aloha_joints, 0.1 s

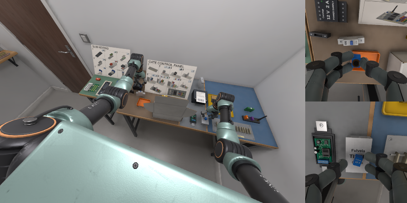R joints 35 1 54 1 -89 76, 596 -245 976, 0 1 -100, 23 -97 -1, 29, tips 0 -23 145, 12 22 146, -12 23 147. L joints 48 9 46 6 -95 90, 645 329 1069, 0 0 -100, 12 -99 0, 8, tips 0 13 145, 12 -12 145, -12 -12 146. Torso joints 945. Base. Camera 123 26 1695, 52 20 -83, 35 -94 0
[0.844, 0.163, 0.810, 0.108, -1.660, 1.576, 0.06, 0.000, 0.013, 0.145, 0.012, -0.012, 0.145, -0.012, -0.012, 0.146, 0.607, 0.019, 0.945, 0.026, -1.552, 1.331, 0.23, 0.000, -0.023, 0.145, 0.012, 0.022, 0.146, -0.012, 0.023, 0.147, 0.945, 0.000, 0.000, 0.000]

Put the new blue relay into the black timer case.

[0.844, 0.163, 0.812, 0.108, -1.661, 1.576, 0.00, 0.000, -0.014, 0.130, 0.012, 0.010, 0.134, -0.012, 0.013, 0.133, 0.603, 0.021, 0.956, 0.027, -1.560, 1.361, 0.20, 0.000, -0.020, 0.145, 0.012, 0.020, 0.146, -0.012, 0.020, 0.146, 0.945, 0.000, 0.000, 0.000]
